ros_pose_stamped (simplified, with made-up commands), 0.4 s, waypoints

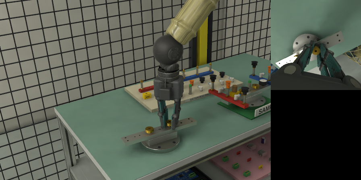R 717 168 70, 0 0 -100, -97 -23 0, 20. Base. Camera 298 936 570, 53 -75 -41, -83 -55 -7
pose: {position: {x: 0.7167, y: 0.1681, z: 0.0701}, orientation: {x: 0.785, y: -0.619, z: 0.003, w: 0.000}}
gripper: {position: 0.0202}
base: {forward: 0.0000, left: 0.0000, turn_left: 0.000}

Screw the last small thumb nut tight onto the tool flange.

pose: {position: {x: 0.7166, y: 0.1682, z: 0.0705}, orientation: {x: 0.782, y: -0.623, z: 0.006, w: -0.002}}
gripper: {position: 0.0354}
base: {forward: -0.0005, left: 0.0000, turn_left: 0.000}
